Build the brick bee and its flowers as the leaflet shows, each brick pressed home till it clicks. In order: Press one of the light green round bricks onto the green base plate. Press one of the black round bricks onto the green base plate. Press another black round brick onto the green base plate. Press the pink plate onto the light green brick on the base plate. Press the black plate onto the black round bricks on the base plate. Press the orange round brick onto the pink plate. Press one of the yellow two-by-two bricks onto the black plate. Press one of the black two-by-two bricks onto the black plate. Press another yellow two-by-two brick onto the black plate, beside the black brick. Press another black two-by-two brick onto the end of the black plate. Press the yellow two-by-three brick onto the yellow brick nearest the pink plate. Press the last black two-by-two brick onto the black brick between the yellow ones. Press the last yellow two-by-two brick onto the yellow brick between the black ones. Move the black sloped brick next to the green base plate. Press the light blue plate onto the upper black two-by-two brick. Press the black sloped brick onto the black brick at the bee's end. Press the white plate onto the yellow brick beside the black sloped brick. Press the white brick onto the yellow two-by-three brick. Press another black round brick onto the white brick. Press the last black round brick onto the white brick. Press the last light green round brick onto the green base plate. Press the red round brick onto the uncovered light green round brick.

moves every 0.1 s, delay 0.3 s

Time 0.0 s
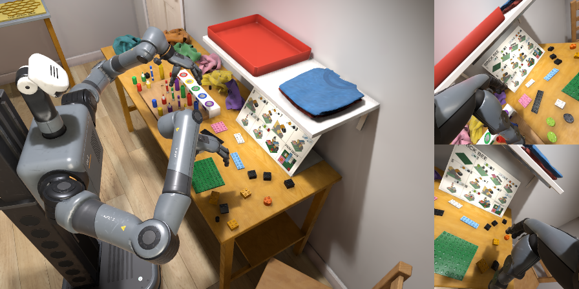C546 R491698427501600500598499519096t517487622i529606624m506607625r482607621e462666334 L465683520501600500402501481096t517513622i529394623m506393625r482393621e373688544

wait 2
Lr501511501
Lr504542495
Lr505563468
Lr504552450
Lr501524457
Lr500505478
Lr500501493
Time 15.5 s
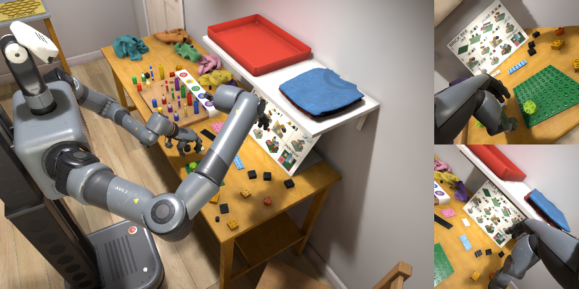C546 R522671435500600500573500568096t517487622i529606623m506607625r482607621e471647339 L468735477502600500412502452044t517484623i526423624m506423624r487460566e372710517

L481486551501491500500
L481487550501492501500
L480488550500493501500
L479488551500494500500
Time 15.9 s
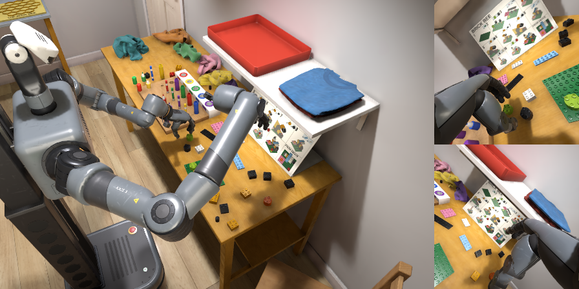C546 R522671435500600500573500568096t517487622i529606623m506607625r482607621e471647339 L460729499502600500420502440044t517484623i526423624m506423624r487460566e359706524

L478489551501495500500e467482510
L477491549501495501500e469481508
L477491549500496501500
L477491550500497500500
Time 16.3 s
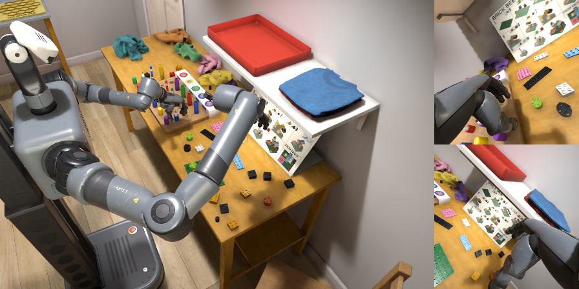C546 R522671435500600500573500568096t517487622i529606623m506607625r482607621e471647339 L452724519502600500426501433044t517484623i526423624m506423624r487460566e349701528

L477492550501497500500
L476492550501497501500
L477492550500497501500
L478493550
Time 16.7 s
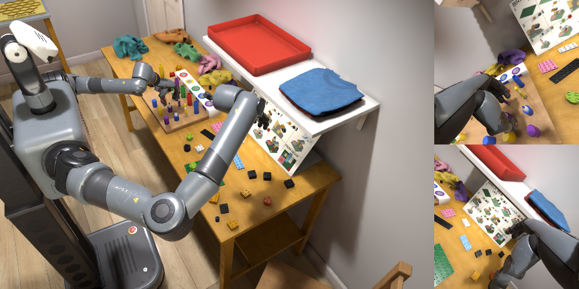C546 R522671435500600500573500568096t517487622i529606623m506607625r482607621e471647339 L441719543501600500430501428044t517484623i526423624m506423624r487460566e333692530

L479493550501498500500
L479493551501497500500
L479493552500497500500e495489504
L480493551500498500500
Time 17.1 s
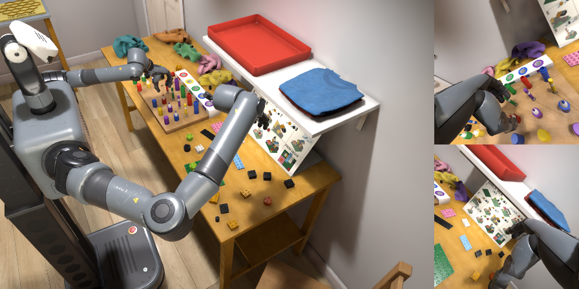C546 R522671435500600500573500568096t517487622i529606623m506607625r482607621e471647339 L432716562501600500433501426044t517484623i526423624m506423624r487460566e327689529

L480493552
L480495552501499500500
L480498551
L480502551500499501500
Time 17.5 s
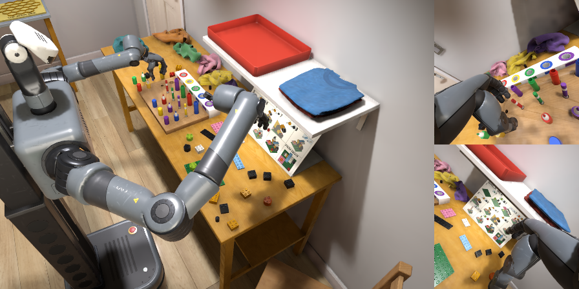C546 R522671435500600500573500568096t517487622i529606623m506607625r482607621e471647339 L422713587501600500435501424044t517484623i526423624m506423624r487460566e325684531

L479507550
L478516546501499500500
L478524542501499500500
L478532537
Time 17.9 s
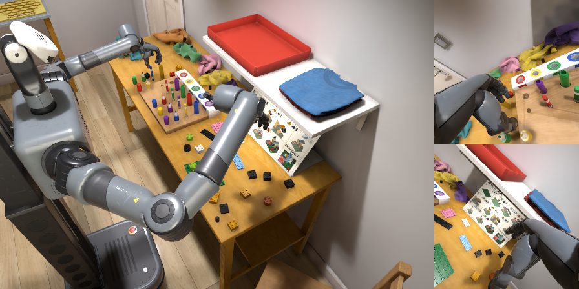C546 R522671435500600500573500568096t517487622i529606623m506607625r482607621e471647339 L413712610500600500436500423044t517484623i526423624m506423624r487460566e330681535

L478538533
L480542526
L483541520
L488535513501499500500
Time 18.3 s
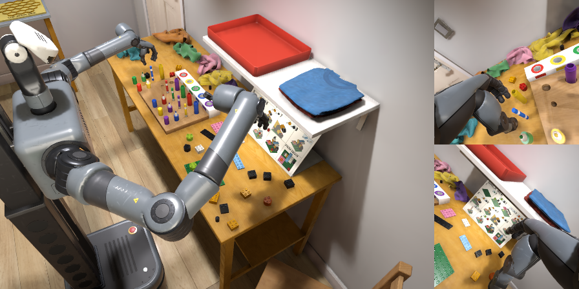C546 R522671435500600500573500568096t517487622i529606623m506607625r482607621e471647339 L403724628500600500437500422044t517484623i526423624m506423624r487460566e336682536

L493526508
L497515503
hold
L500500500
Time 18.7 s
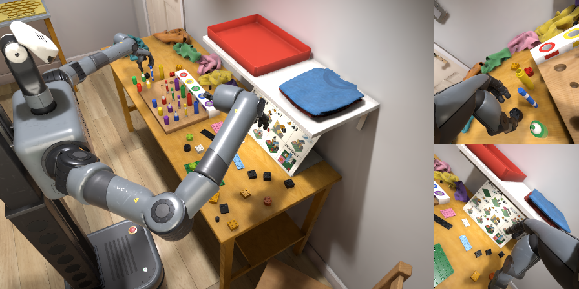C546 R522671435500600500573500568096t517487622i529606623m506607625r482607621e471647339 L396738635500600500437500422044t517484623i526423624m506423624r487460566e342685537

hold
hold
L500500500
hold
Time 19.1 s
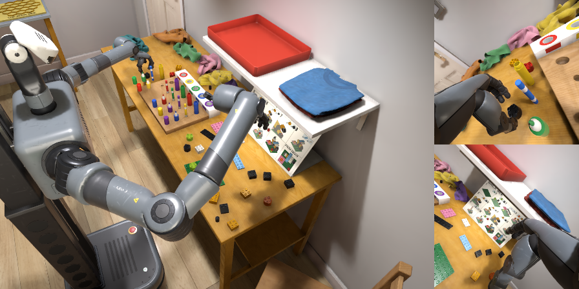C546 R522671435500600500573500568096t517487622i529606623m506607625r482607621e471647339 L396742636500600501438501422044t517484623i526423624m506423624r487460566e343686536

L500503500500501500500
L500510501500503500500
L500514501500503500500
L500515500500502500500
L500512500
L500506500
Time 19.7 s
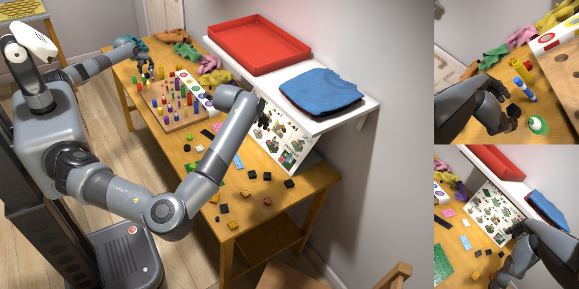C546 R522671435500600500573500568096t517487622i529606623m506607625r482607621e471647339 L396745637500600501436501423044t517484623i526423624m506423624r487460566e345686537

hold
hold
hold
hold
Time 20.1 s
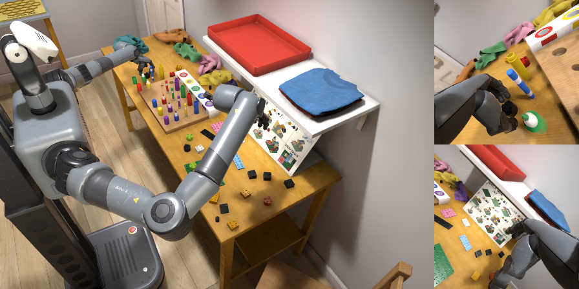C546 R522671435500600500573500568096t517487622i529606623m506607625r482607621e471647339 L396749637500600501435501424044t517484623i526423624m506423624r487460566e347687537

L500500500t500495500i500505500m500505500
L500501500t500489500i499510500m500511500
L500500500t500489500i499511500m500512500
Lt500491500i500504500m500505500
L499499500t500503500i500499500
Lt501492498i500504499m500505498r500500499
Lt502481495i499510498m500511496r500500497
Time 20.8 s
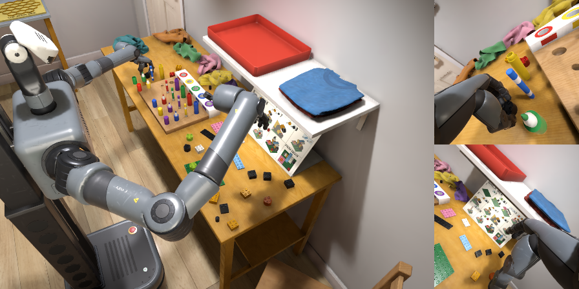C546 R522671435500600500573500568096t517487622i529606623m506607625r482607621e471647339 L396749637500600501435501424026t517476623i525432625m506433625r487460566e347687537

L500497499t503472491i499514496m500514494
L500486499r500500497
L500474498t503472490i499515495m500515494r500500497
L501461494i499515496
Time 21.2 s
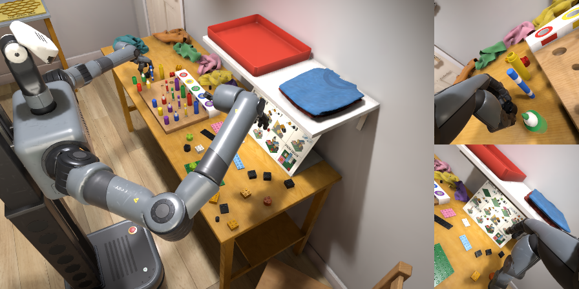C546 R522671435500600500573500568096t517487622i529606623m506607625r482607621e471647339 L395749637500600501435501424024t517474623i525433624m506434624r487460565e347687536

L502454488r500500497e473485500
L504451482t503473491
L506453476499499500500t502474491r500499497
L509456470
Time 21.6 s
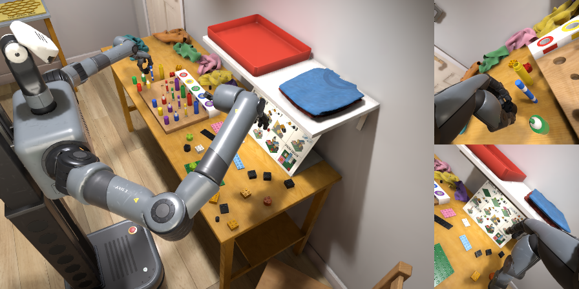C546 R522671435500600500573500568096t517487622i529606623m506607625r482607621e471647339 L396739635500600501435501424023t517473623i525434624m506434624r487460561e341685536

L511460466t502476492i499513496m500513495r500499498
L513465461i499512496r500499498
L515468458t503477493
L517473455t503478493m500513495r500499499
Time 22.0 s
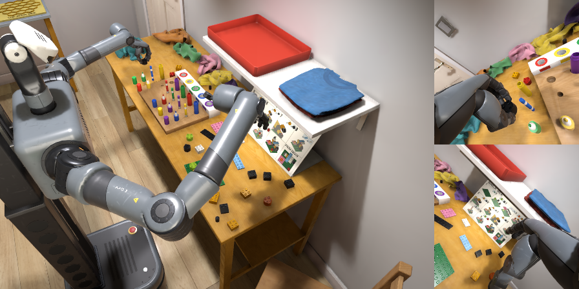C546 R522671435500600500573500568096t517487622i529606623m506607625r482607621e471647339 L399716624500600501435501424023t516474623i525434625m506434624r487459558e327678534

L518477454
L519482453i499511497m500512496
L520484452
L521487451t503477493i499512497
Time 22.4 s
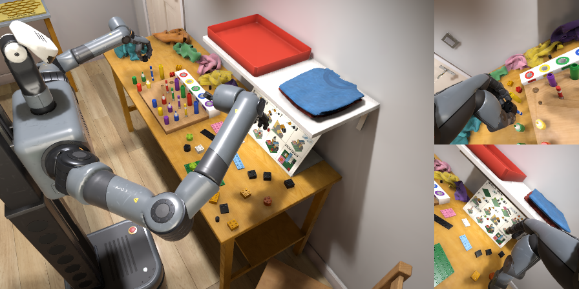C546 R522671435500600500573500568096t517487622i529606623m506607625r482607621e471647339 L406703605500600501435501424023t516474623i525434624m506434624r486458556e321677531

L522489451500500500500e500496502
L524492451
L524494451t502478493
L524495451
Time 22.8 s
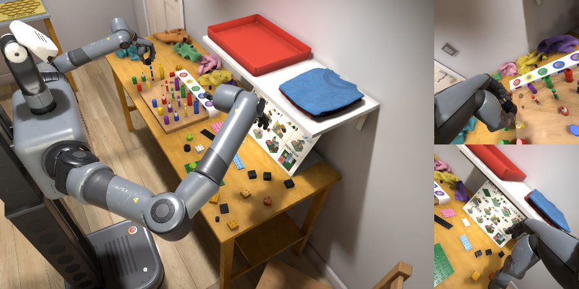C546 R522671435500600500573500568096t517487622i529606623m506607625r482607621e471647339 L415697584500600501435501424023t517474623i525434625m506434625r486457556e319677531

L524497451t502479494i499511497
L525499452
L525501452e520485513
L526502452e524481515
